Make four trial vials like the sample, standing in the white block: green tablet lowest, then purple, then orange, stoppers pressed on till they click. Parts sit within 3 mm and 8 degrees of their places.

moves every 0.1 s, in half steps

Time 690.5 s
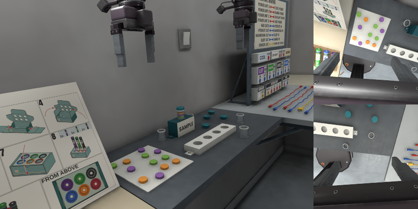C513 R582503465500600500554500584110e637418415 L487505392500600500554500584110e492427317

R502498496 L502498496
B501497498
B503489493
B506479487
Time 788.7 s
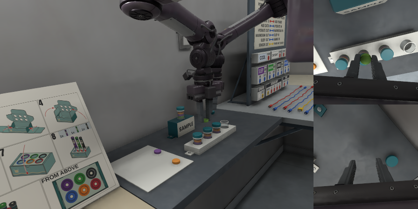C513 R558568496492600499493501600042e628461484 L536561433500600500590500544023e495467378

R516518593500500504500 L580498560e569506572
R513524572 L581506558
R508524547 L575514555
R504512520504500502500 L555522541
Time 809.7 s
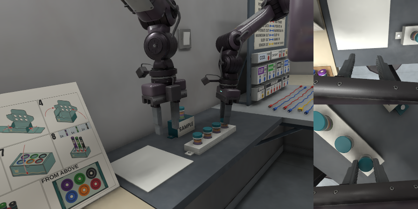C513 R558569450489599499493500600030e622465484 L502550386500600500580500560045e478455321

R505498498
hold
R504498497
hold
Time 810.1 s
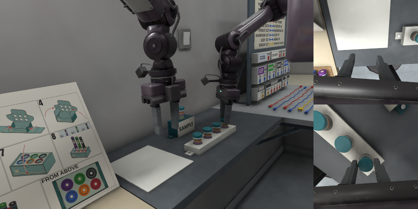C513 R559569450490599499493500600034e622465484 L502550386500600500580500560045e478455321

hold
R500494500500502500508
R503474499501502498500
R504450496501500494500
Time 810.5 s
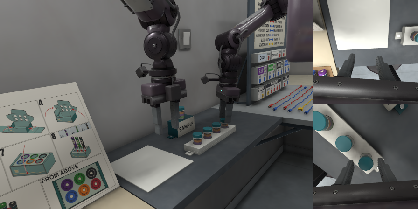C513 R559567449490600499494500600050e622464484 L502550386500600500580500560045e478455321

R512428490501500489500
R517418484501500489500e491454496
R517430484501500489500e493456496
R513452487500500491500e488460492
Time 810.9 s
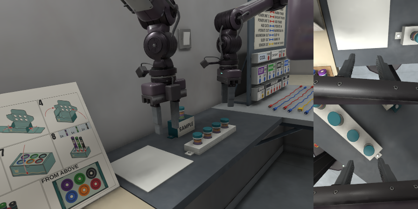C513 R561552447497600500494500600050e621454483 L502550386500600500580500560045e478455321

R508476493
hold
hold
R503500499
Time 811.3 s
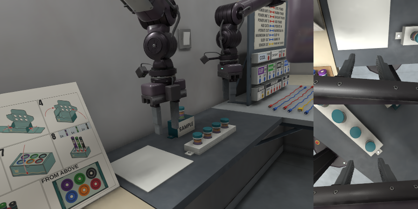C513 R562547446500600500494500600050e620451482 L502550386500600500580500560045e479455321

hold
hold
hold
hold
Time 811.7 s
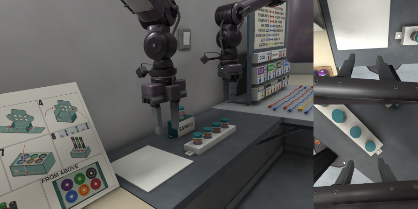C513 R562548446500600500494500600050e620451482 L502550386500600500580500560045e479455321

hold
hold
hold
hold
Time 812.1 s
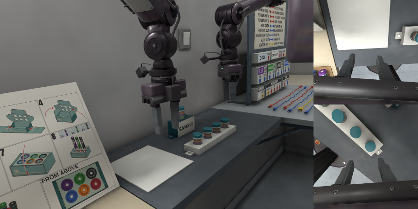C513 R562548446500600500494500600050e620451482 L502550386500600500580500560045e479455321

done
